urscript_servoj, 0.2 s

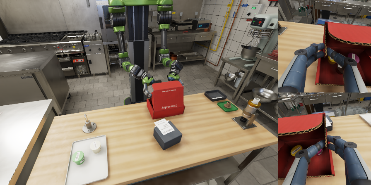R joints -8 12 94 46 -49 61, 737 -89 150, 90 0 -43, -1 -100 -1, 0, tips 0 -4 144, 12 11 146, -12 14 144. L joints -5 12 94 47 -51 59, 739 107 151, 90 0 -43, 1 -100 1, 0, tips 0 9 144, 12 -7 146, -12 -8 144. Torso joints 640. Base. Camera 1401 -329 672, -79 18 -58, 22 97 -1
servoj([-0.1350, 0.2167, 1.6438, 0.7962, -0.8574, 1.0620]) # right
rq_move(255) # right
set_thumb([0.000, -0.004, 0.144]) # right
set_index([0.012, 0.011, 0.146]) # right
set_middle([-0.012, 0.014, 0.144]) # right
servoj([-0.0955, 0.2174, 1.6471, 0.8285, -0.8892, 1.0307]) # left
rq_move(255) # left
set_thumb([0.000, 0.009, 0.144]) # left
set_index([0.012, -0.007, 0.146]) # left
set_middle([-0.012, -0.008, 0.144]) # left
set_torso([0.640])
set_base([0.000, 0.000, 0.0000])

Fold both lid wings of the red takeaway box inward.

servoj([-0.1392, 0.1475, 1.5991, 0.9622, -0.7147, 0.8011]) # right
set_thumb([0.000, 0.004, 0.140]) # right
set_index([0.012, -0.002, 0.141]) # right
set_middle([-0.012, 0.012, 0.144]) # right
servoj([-0.1006, 0.1458, 1.6027, 0.9895, -0.7494, 0.7682]) # left
set_thumb([0.000, 0.002, 0.142]) # left
set_index([0.012, 0.006, 0.140]) # left
set_middle([-0.012, -0.006, 0.143]) # left
